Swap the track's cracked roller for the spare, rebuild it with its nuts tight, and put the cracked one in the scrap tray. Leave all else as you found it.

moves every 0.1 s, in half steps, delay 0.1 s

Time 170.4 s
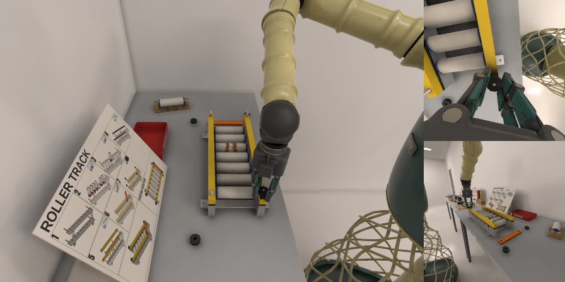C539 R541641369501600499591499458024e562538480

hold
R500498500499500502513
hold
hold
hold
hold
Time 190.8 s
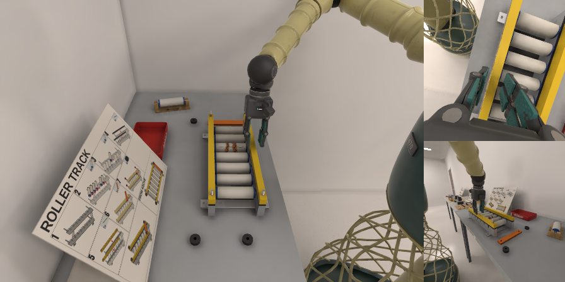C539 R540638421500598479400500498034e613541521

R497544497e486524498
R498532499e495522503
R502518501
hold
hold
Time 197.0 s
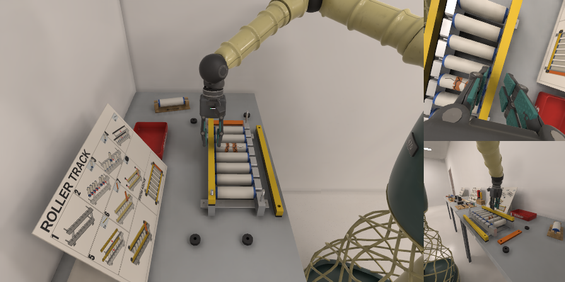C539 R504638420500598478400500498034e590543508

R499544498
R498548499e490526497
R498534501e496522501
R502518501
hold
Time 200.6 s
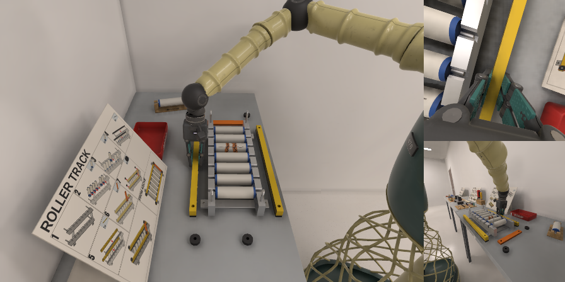C539 R490661420501598478400500498020e577557500

R500502500502500501514
hold
R501500498500500500500
hold
hold
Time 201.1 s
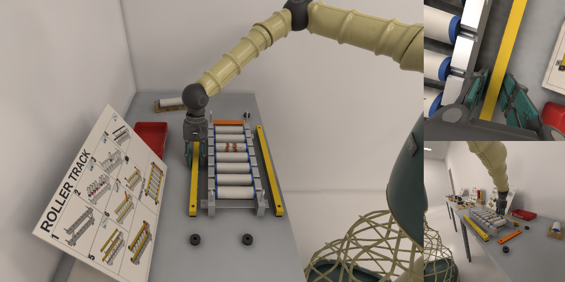C539 R490662420500598479400500498034e577557500

hold
R500478500
R502452501500502500507
R508436502502516501500e518460511
R518434503504532499500e521452512
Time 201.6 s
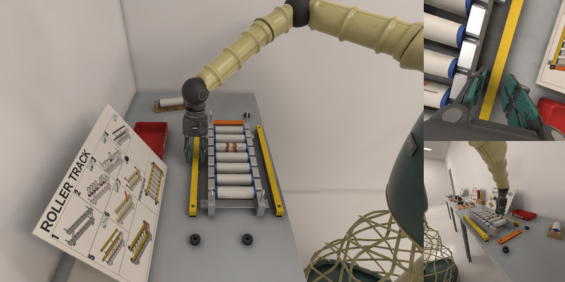C539 R490655420500598479400500500041e578554500

R535444510507554498500e532440517
R551458517509572496500e538438519
R565472520510580494500e542442520
R569482522510580494500e535450514
R569492522508580492500e532460513
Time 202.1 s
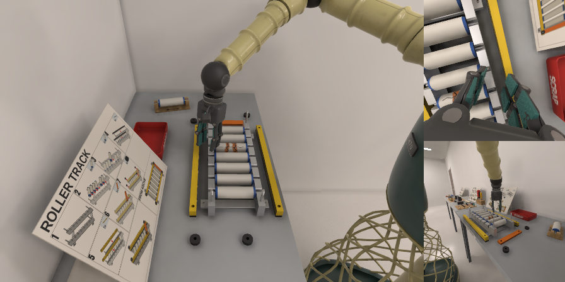C539 R501644424493599488413500550041e587539505

R569496522507580490500e526470510
R563500520505582489500e523478508
R554506515503580488500e517484507
R538514513501568488500e502492499
R525518507501556490500e498500499
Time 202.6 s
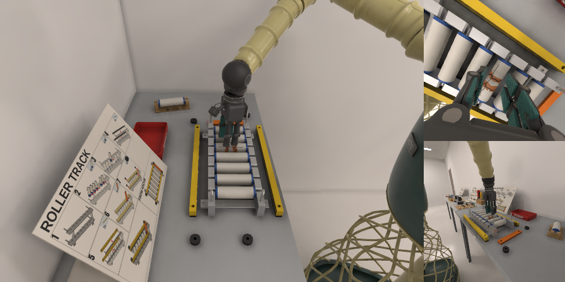C539 R520643430497600499478500598041e595531508

R512512501502532494500
hold
hold
hold
R498498499500500500500
R500502500
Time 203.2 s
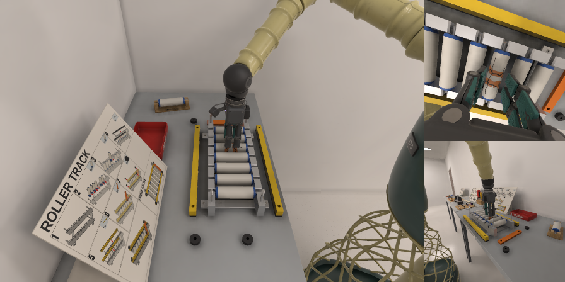C539 R522645430500600500498500600041e595531508

R498522499
R498542499
R498546499e486528498
R500536500
R502518501
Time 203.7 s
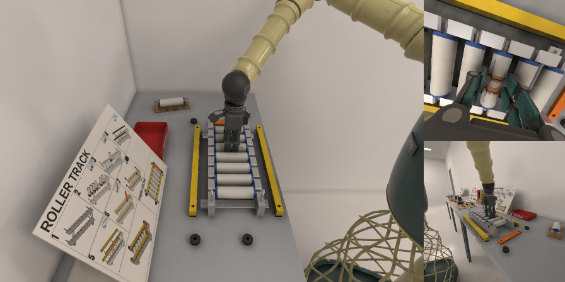C539 R521652430501600500498500600041e592534507

R500504500
hold
R500500500500500500460
hold
hold
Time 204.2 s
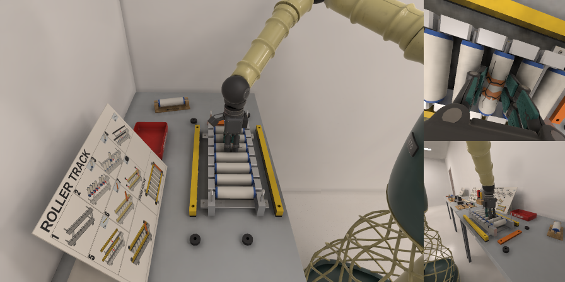C539 R521655431500600500498500600036e591536507

hold
hold
hold
R501478498
R498456499
R492436500500498500500e516472502
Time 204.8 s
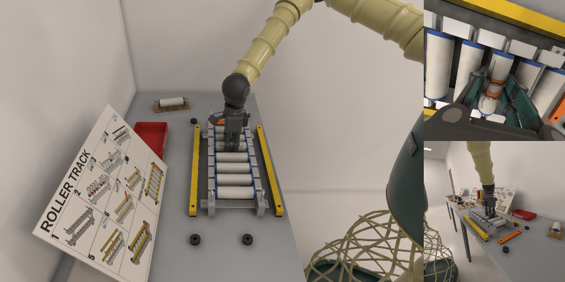C539 R521652431500600500498500600035e592535507

R479430502500492500500e513474499
R447446510501474498500e491486489
R417470516501456498500e469502479
R399488517500448500500e457516475
R401496520502446501500e454522472
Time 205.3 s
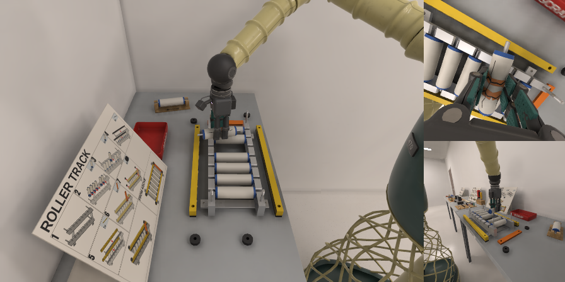C539 R508639433501600500474500597035e591530506

R401498520501446502500e452524470
R401500520501444502500e452530470
R398500521501444502500e453528468
R399500519501446502500e447528460
R398498517501446502500e447534458
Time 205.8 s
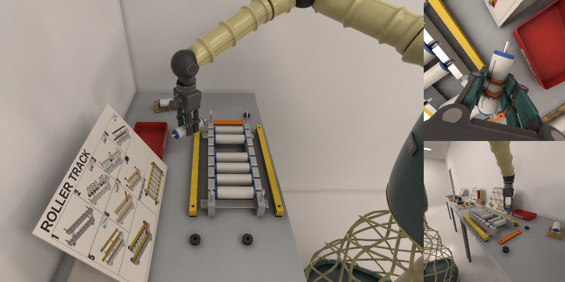C539 R480639438501600500429501571035e578537497

R399500517501446502500e445536453
R399502519501444502500e446536449
R401504520501444502500e445538445
R408512518501446502500e447544444
R418520516501448502500e450544442
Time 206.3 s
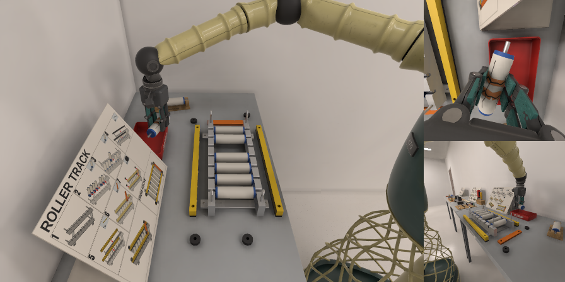C539 R453639443501600500403501526035e563548484

R445528509503458503500e470540460
R472530504503472503500e483532479
R491520504501486502500e494514492
R498506501
hold
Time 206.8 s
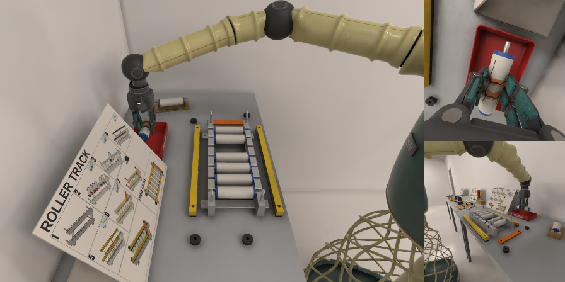C539 R442645445500600500400500498035e555557474

hold
hold
hold
R500522500
R500544500
R500556500
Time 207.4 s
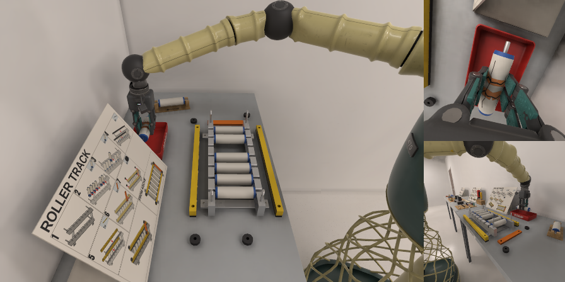C539 R442647445500600500400500498035e555558474

R500552500e495534496
R502540501
R502528501
R500514500
R501504498
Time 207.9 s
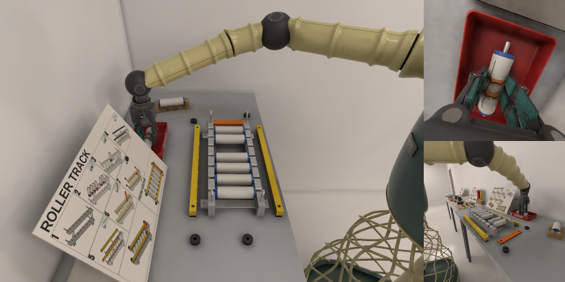C539 R442659445500600500400500498035e554565472

hold
hold
R500502500502500501513
hold
hold
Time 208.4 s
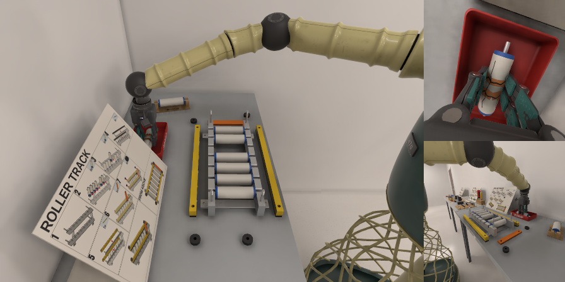C539 R442660445500600500400500498035e554565472

hold
hold
hold
hold
hold
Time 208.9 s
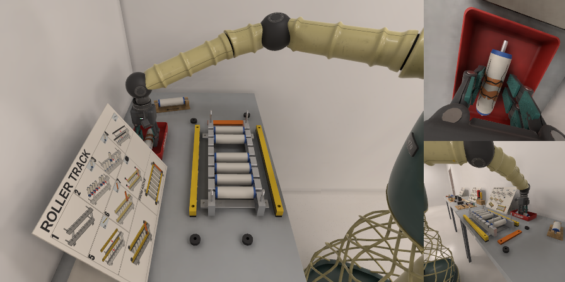C539 R442660445499600501400499498048e554565472

hold
hold
R500474500
R501450502500500500504
R504434516500508500500
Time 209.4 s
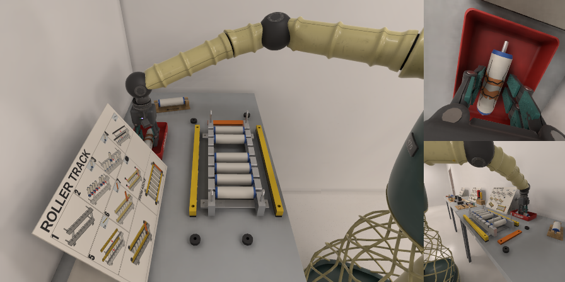C539 R442659445499600501400499498048e554564472

R509436534499516498500e520472524
R513452564498530499500
R519478586500544500500
R521490595500550500500
R521496595500550500500e527502537
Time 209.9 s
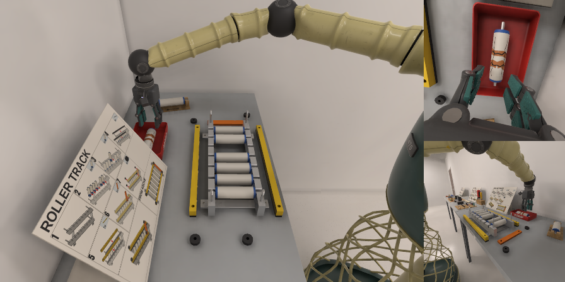C539 R445645458499600501402499520052e560556480

R521500593500548500500e524506534
R521502595500550500500e525502530
R520498597500550500500e523502527
R522498598500550500500e522508527
R523500596500550500500
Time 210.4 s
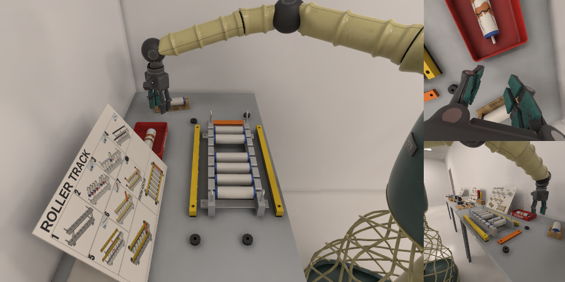C539 R449645482500600500420499560052e567556489

R521500593500548500500
R519500586500548500500
R517502580500548500500
R512510560502542501500e502518507
R508514540502534501500
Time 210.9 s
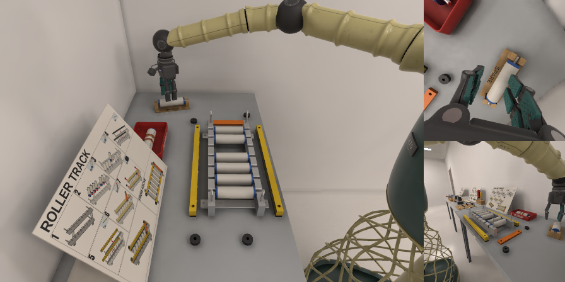C539 R455645510500600500460500591052e571558493

R505512518502520499500
R503504505
R499498498500500500500
R500498500
R501500498
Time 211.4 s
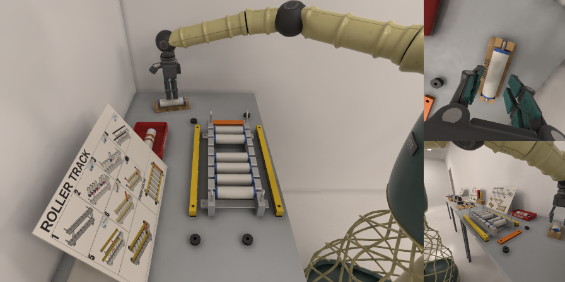C539 R456647515501600500475500597052e571560494

R499504498
R497522497
R494544498500498500500
R494548498
R498540499
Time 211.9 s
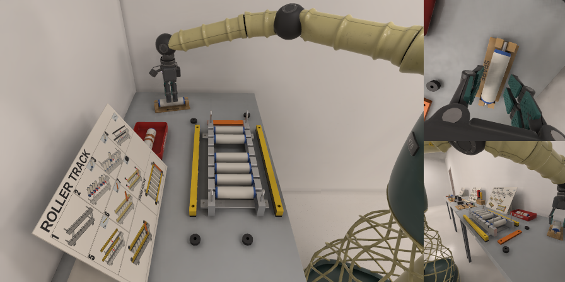C539 R456651515501600500475500597052e569563492

R501518498
hold
R501498498
R500500500502500501460
R500500500500500500460
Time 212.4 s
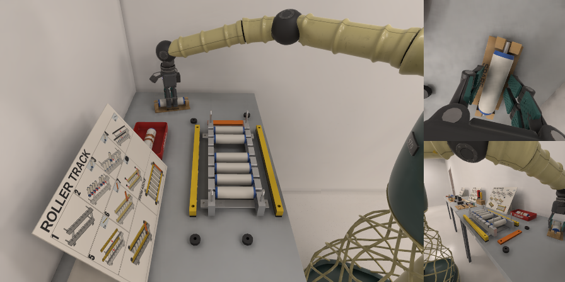C539 R455658515501600500474500597052e568566491

R501498498500500500460
R501498498500500500464
hold
hold
hold
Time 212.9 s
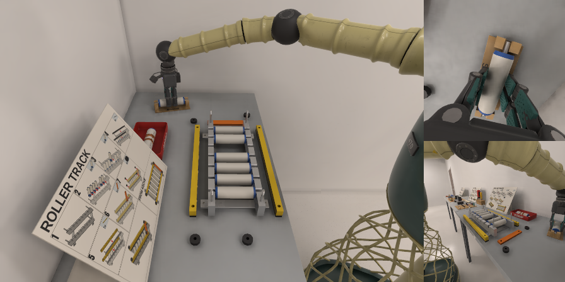C539 R455658515501600500474500597034e568566491

hold
R501498498
hold
R501496498
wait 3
R501478498
R501452496e511478513
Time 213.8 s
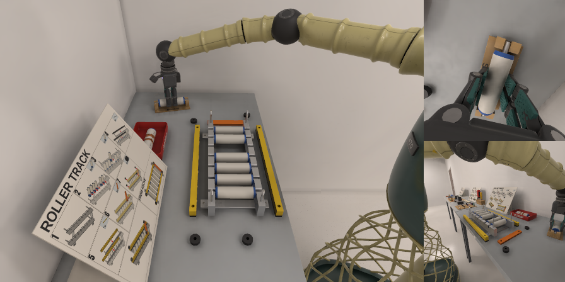C539 R455658515501600500474500597034e568566491

R507426491500502500500
R515414483
R529416463500504500500
R544430442500506500500
R556446426498506499500e556442543
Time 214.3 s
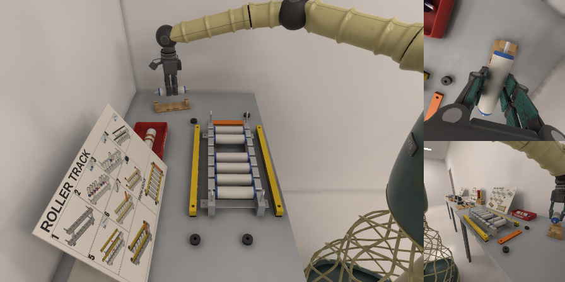C539 R459640511500600501476499597034e575553497

R560462419499506498500e556454537
R563476416499506498500e550460531
R564482414496508499500e543462525
R566486415498508499500e542468522
R566492415499506498500e536476519
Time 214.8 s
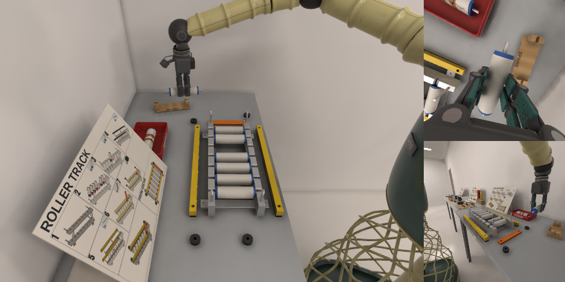C539 R473631492500600501481499598034e590539507

R566498415499506498500e531480515
R564500414499506498500e528480512
R565498410498506499500e521482508
R565498410498506499500e517480505
R564500412499506498500e512482501
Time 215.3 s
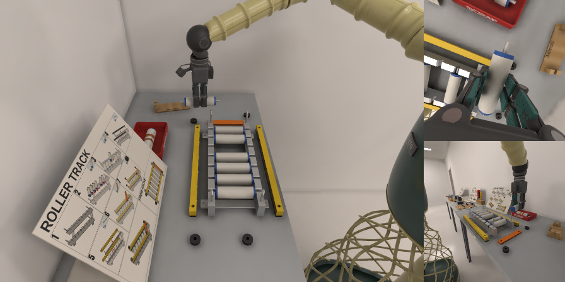C539 R493629467500600501488499599034e599532511

R566500415499508498500e510484501
R566500415498508499500e507482498
R566502413498506499500e503484497
R564506412499506498500e494488492
R561516417499506498500e488494490
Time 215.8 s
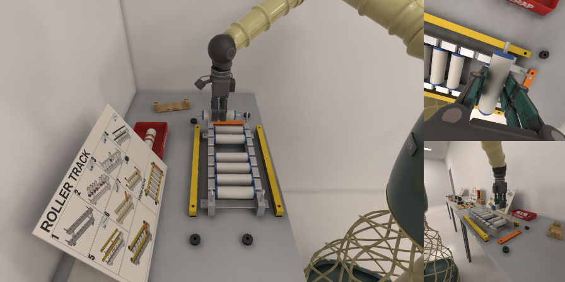C539 R511629444500600501495499600034e601527511

R545542438e481510493
R527562462498502499500e475524493
R513564485e478528496
R504548495e486524498
R501524498
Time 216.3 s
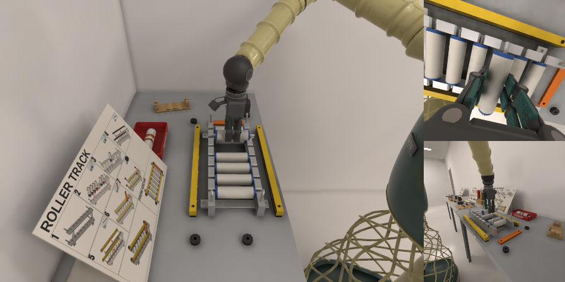C539 R522641431501600500498500600034e596530509

R500508500
R500500500
hold
hold
R498510499
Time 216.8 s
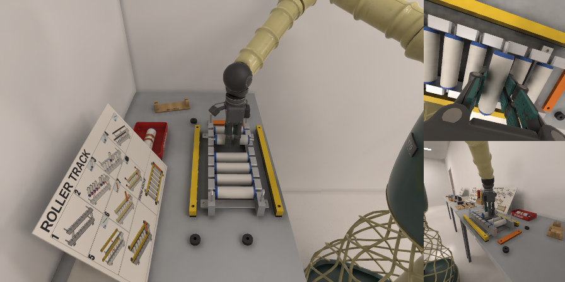C539 R522644430500600500498500600034e595532509

R496522501
R498528501
R500526500
R501520498e494516500
R501518498
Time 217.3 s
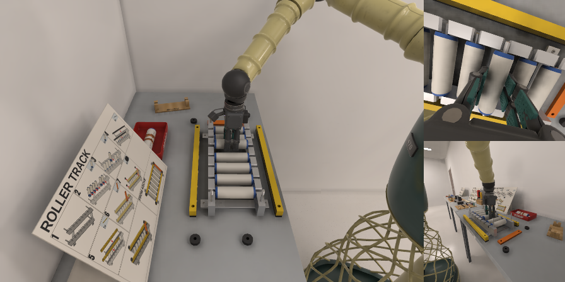C539 R521650431501600500498500600034e593534508

R500518500
R500516500
R501508498
R501504498
hold
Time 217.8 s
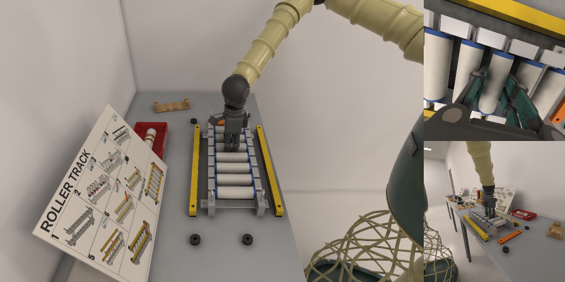C539 R522654431501600500498500600034e592537508

hold
R500502500500500500510
R500502500500500500505
hold
hold
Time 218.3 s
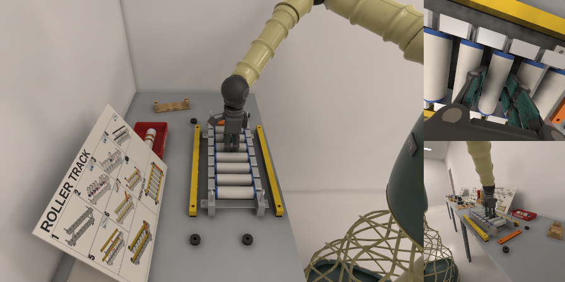C539 R522655431501600500498500600040e592537508

hold
hold
hold
hold
R500476500
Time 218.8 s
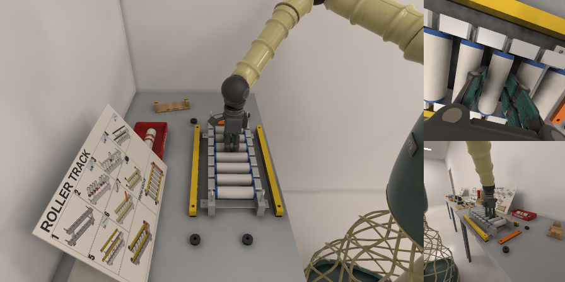C539 R521655431501600500498500600040e592537508

R497452497499498502494e515476504
R485440494501484504500e509476498
R472446488501468504500e500480494
R451462482498446506500e485492487
R433482479498428508500e473508484
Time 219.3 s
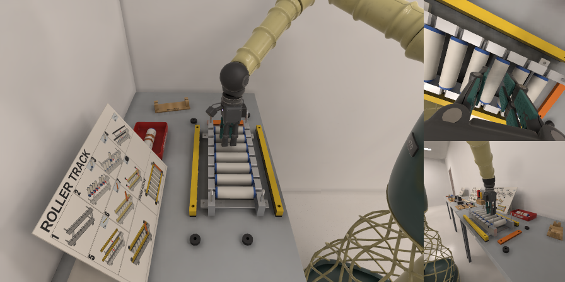C539 R517643429498600500481500598034e594532508

R427496477497420510500e469522485
R427502477495420511500e472528488
R432512477491420510500e470538487
R434520477492420508500e468546487
R445530480492420508500e472556490
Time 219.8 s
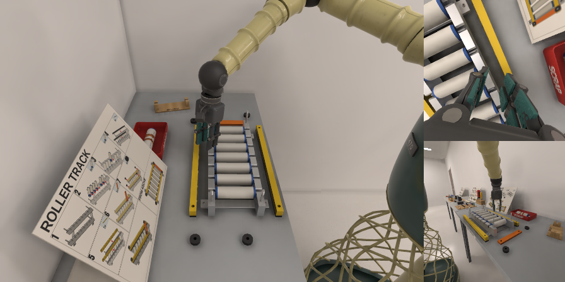C539 R500642423493599491423501564034e586538504

R461536485490420506500e476558491
R477536492491430504500e485554496
R491530495491446502500e494542500
R498518499495470503500e498526501
hold
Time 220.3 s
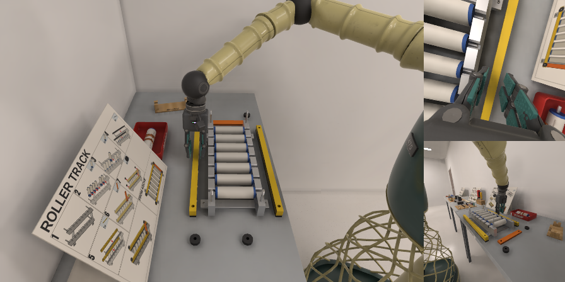C539 R490651420500598479400501503034e579552501

R501500498500498500500
R501500498500500500500
R500504500
R500524500
R500542500
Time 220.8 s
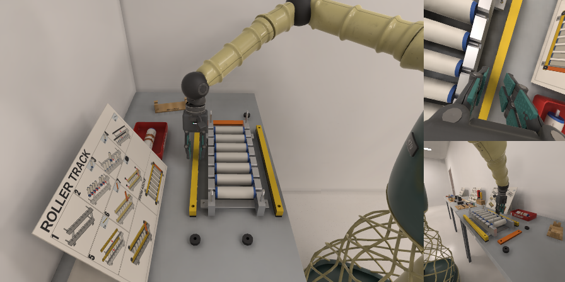C539 R490652420500598479400500498034e579553501

R500546500
R500536500e498520499
R502518501e498516499
R502504501
hold
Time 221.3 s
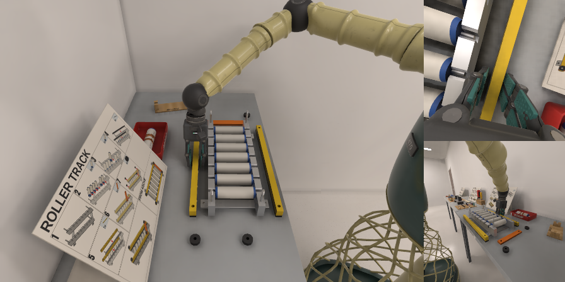C539 R490661420500598479400500498034e578558500

R501500498500500500466
hold
hold
hold
hold
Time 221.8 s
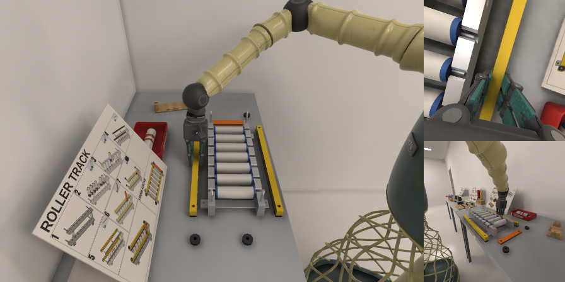C539 R490661420500598478400500498020e578558500

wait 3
R500500500
hold
hold
R500478500
R500454500
R502424499e512464508
R507406498e520458512
R515394500e525446513
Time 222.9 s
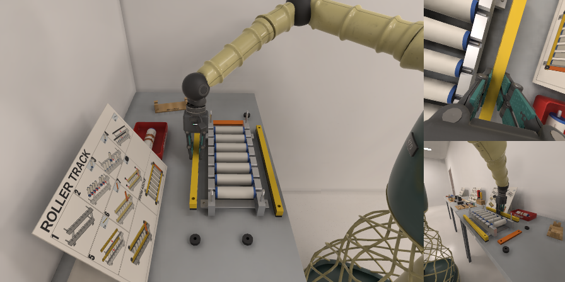C539 R491650420500598479400499498020e580553501

R528396497e529446514
R546412499e543454525
R559438498e546468528
R550478500
R529512500
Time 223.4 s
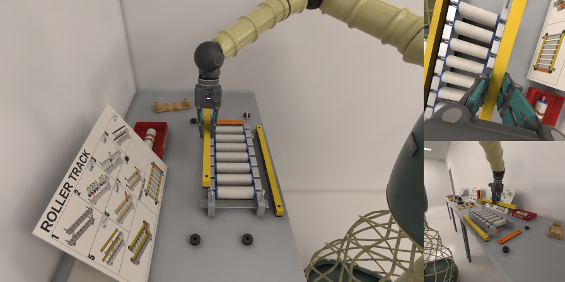C539 R501628420499598479400499498020e589540507

R513518499
hold
R502498499
hold
hold
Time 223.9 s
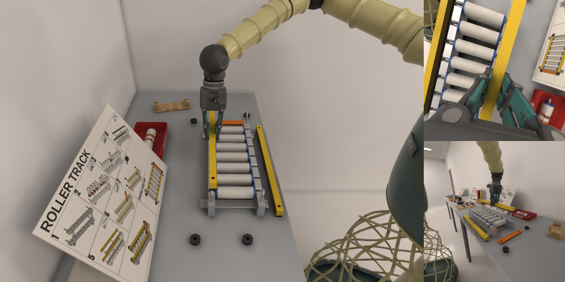C539 R504631420500598479400500498020e591541509

hold
R499504498
R499510498
R499512498
R498510499
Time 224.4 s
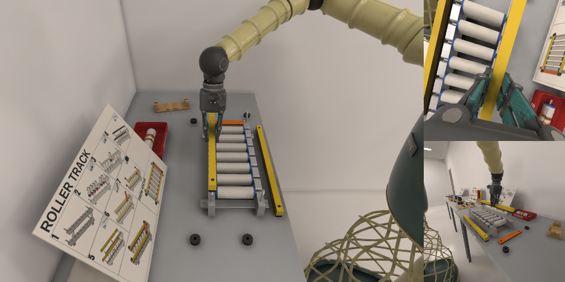C539 R504633420500598479400500498020e591541508

R500506500
hold
hold
hold
R500502500
R500504500
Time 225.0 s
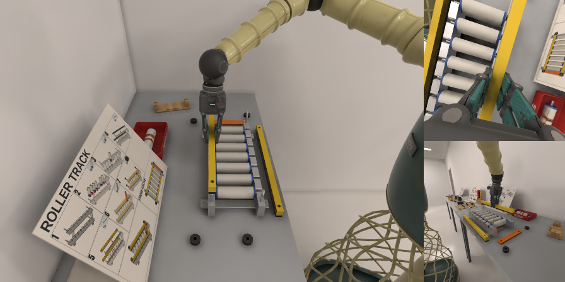C539 R504634420500598479400500498020e590542508

R501508498
R501510498
R501508498
hold
R502498501
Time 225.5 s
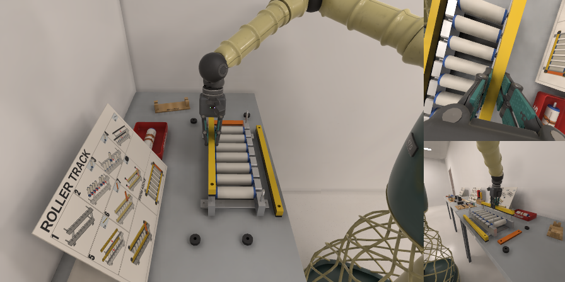C539 R504637420500598479400500498020e590543508

hold
hold
hold
R499506498e499510502
R501516498e498516501
R500524500
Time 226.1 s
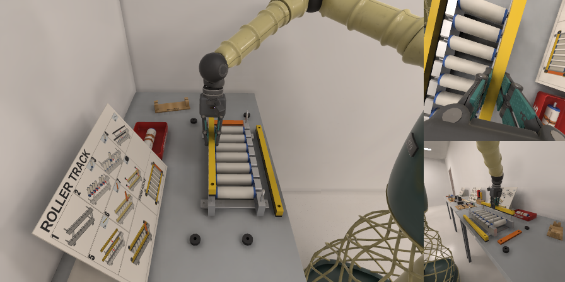C539 R504637420500598479400500498020e590544508

R500526500
R500526500
R500526500
R500520500
R500516500
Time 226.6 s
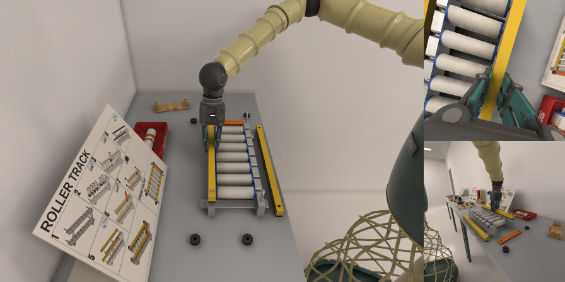C539 R504645420500598479400500498020e588547508

R500510500
R501504498e501510502
R501500498
hold
hold
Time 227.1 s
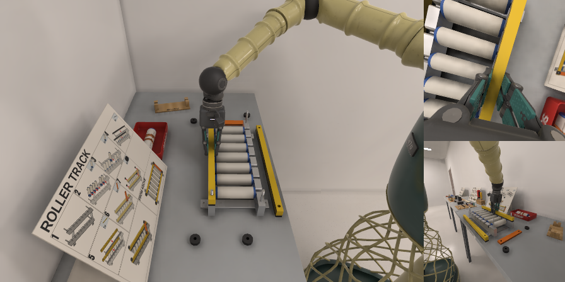C539 R504647420500598479400500498020e588549508

R500502500500500500514
hold
hold
hold
hold
